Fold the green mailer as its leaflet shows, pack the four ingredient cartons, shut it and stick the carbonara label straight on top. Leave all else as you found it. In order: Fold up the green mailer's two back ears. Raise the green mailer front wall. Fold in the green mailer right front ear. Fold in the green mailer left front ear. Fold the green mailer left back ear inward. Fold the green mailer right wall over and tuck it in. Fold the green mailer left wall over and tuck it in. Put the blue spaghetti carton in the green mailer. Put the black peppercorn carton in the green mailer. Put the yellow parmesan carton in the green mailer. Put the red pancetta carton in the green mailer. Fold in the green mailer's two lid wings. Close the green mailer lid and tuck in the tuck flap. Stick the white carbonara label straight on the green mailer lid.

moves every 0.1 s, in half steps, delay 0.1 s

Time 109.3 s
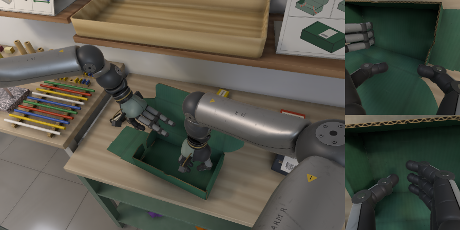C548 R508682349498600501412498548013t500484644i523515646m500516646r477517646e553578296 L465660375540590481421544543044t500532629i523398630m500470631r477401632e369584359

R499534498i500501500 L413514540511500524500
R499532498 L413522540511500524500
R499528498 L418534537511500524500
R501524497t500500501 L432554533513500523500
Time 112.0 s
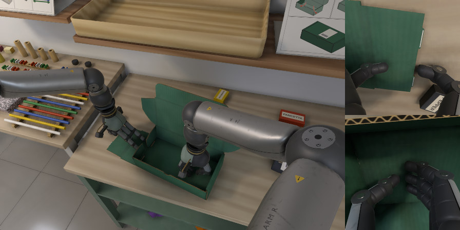C548 R508689350499600501412498547008t500486642i523512645m500512645r477513645e552583299 L433694391508600496413510548044t500532628i523398630m500470631r477401632e370590359

L525506487t500498501
L521504488t500495501
L517498490t500492501
L517490490t500490500
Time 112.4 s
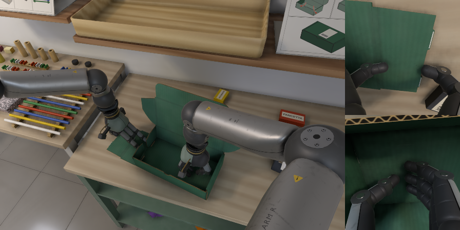C548 R508689350499600501412499547008t500486642i523512645m500512645r477513645e552584299 L435693389508600496412508547051t500539629i523398630m500470631r477401632e372590360

Rt500500501i500502501m500502501r500501501 L517482488t500487499
L519474489t500485497
L523464487t500483496
L527456483t500481496e506476499
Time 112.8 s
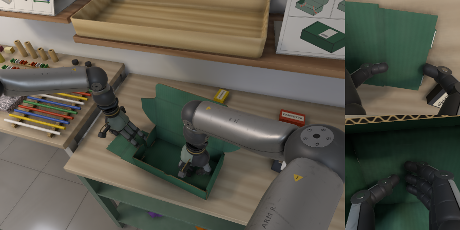C548 R508689350499600501412499547008t500486642i523512645m500512645r477513645e552583299 L436689389508600496412509547053t500541633i523399630m500470631r477401632e371588359

L529464482496500491500t500479494e499484498
L531482481490500483500t500478493
L531496481487502477500t500477492
L535502480487502475500t500475491
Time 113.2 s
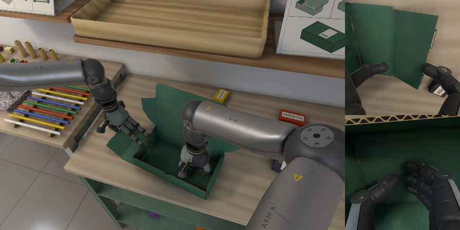C548 R508689350499600501412499547008t500486642i523512645m500512645r477513645e552583299 L438682388512599494412514546053t500541633i523398630m500470631r477401632e369585359

L543484474487502477500t500474491
L555458466489502481500t500473492
L568444461491502484500
L561436466492500486500t500496501
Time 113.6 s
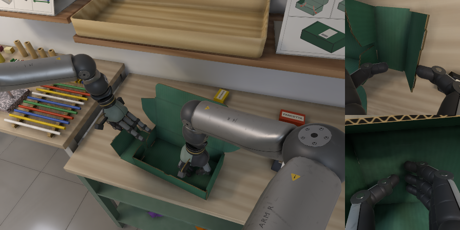C548 R508689350499600501412499547008t500486642i523511645m500512645r477513645e552583299 L444676385525596487415528546037t500525625i523398630m500470631r477401632e366586358

L563432465491500484500t500510504e511480499
L569444459490500483500t500514505
L579460457489500481500
L581478456489500481500
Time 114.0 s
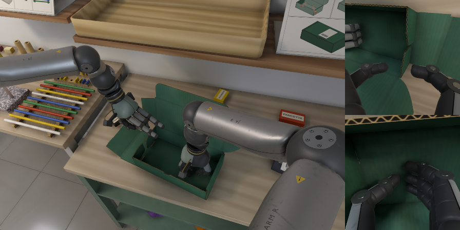C548 R508689349499600501412498547008t500487642i523512645m500512645r477513645e552584299 L459663376535592482419539543036t500524627i523398630m500470631r477401632e368583358

L574500460488502479500
L560518468488502479500
L525508487493500485500
L487484506498500496500t500501500
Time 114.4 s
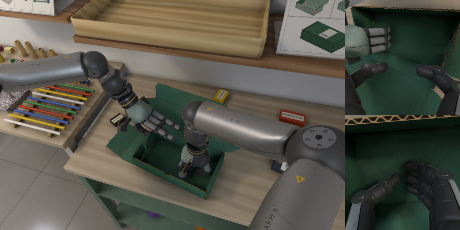C548 R508689349499600501412498547008t500486642i523512645m500512645r477513645e552583299 L475662368548584474426554540043t500531629i523398630m500470631r477401632e371589359

L454472525506500508500
L433478537510498517500e485454491
L421492543513498523500
L414502548513500525500
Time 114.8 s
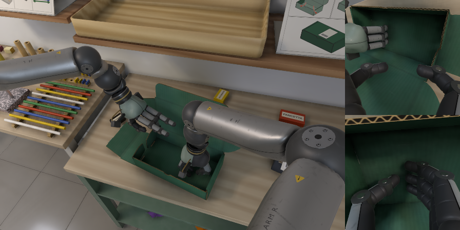C548 R508689350499600501412498547008t500486642i523512645m500512645r477513645e552583299 L467658372544587477424550541043t500531629i523398630m500470631r477401632e367584358

L416506547508500518500
L421506544
L430500539
L441490534
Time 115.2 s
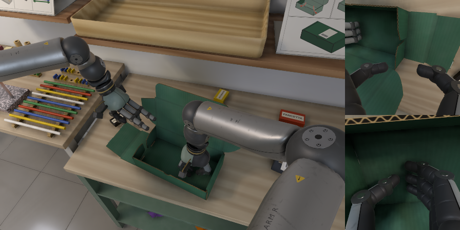C548 R508689350499600501412498547008t500486642i523512645m500512645r477513645e552583299 L448659382534593482418538544043t500531629i523398630m500470631r477401632e362580356

L463490521
L485496507
hold
L502500499501500502500
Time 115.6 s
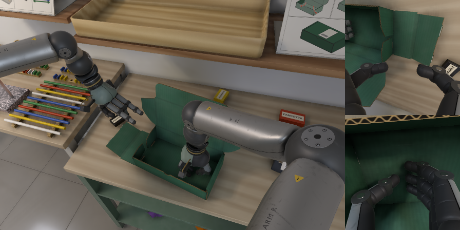C548 R508689350499600501412499547008t500486642i523512645m500512645r477513645e552583299 L439657387534593482418538544043t500531629i523398630m500470631r477401632e357580354

hold
L497518503501500502500
L488544508502500504500e506512504
L480572514502500505500e507522506
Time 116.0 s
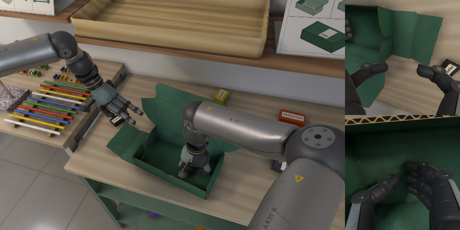C548 R508689350499600501412498547008t500486642i523512645m500512645r477513645e552583299 L438660387532593483418536544043t500531629i523398630m500470631r477401632e357581355

L474590516505500506500e505534506
L478600514505500506500e512538508
L483604512503500507500e516542510
L503580501503500507500
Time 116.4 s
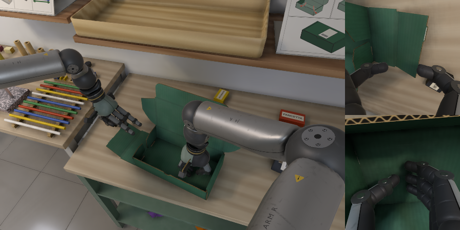C548 R508689350499600501412499547008t500486642i523512645m500512645r477513645e552583299 L433677390528595485417532545043t500531629i523398630m500470631r477401632e358586356

L526546486504500505500
L546500475503500503500
L556460468
L552434470499500498500
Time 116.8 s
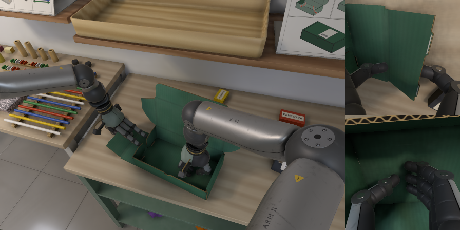C548 R508689350499600501412499547008t500486642i523512645m500512645r477513645e552583299 L437688388524596487416528546043t500531629i523398630m500470631r477401632e363591358

L544426476498500495500
L544424476494500492500
L552426470493500490500
L565436464492500488500e516478502
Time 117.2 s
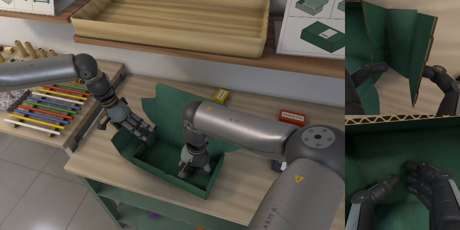C548 R508689350499600501412499547008t500486642i523512645m500512645r477513645e552583299 L449671382529594485417533545044t500532629i523398630m500470631r477401632e366585358

L576448459492500486500
L579462457490502483500t500499500
L583478456489502481500
L572500461488500479500
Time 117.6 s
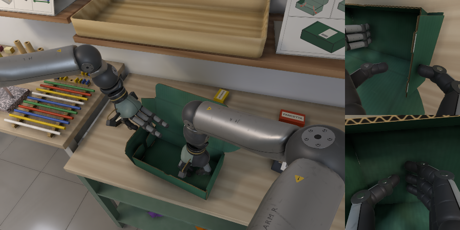C548 R508689350499600501412498547008t500486642i523512645m500512645r477513645e552583299 L463661374538590480421543543044t500532629i523398630m500470631r477401632e369583358

L560518468488500479500
L526508486493500485500t500499500
L487484506498500496500
L454472525505500506500
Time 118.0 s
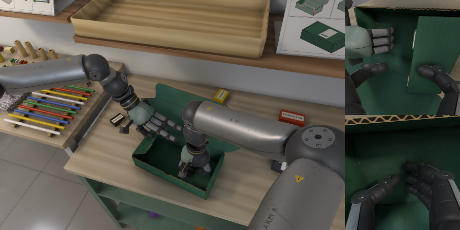C548 R508689350499600501412498547008t500486642i523512645m500512645r477513645e552583299 L476662367549583473427556539044t500532629i523398630m500470631r477401632e371590359

L433480537510500517500e483456492
L419492543513498525500
L414502548512498525500
L418506546508500518500
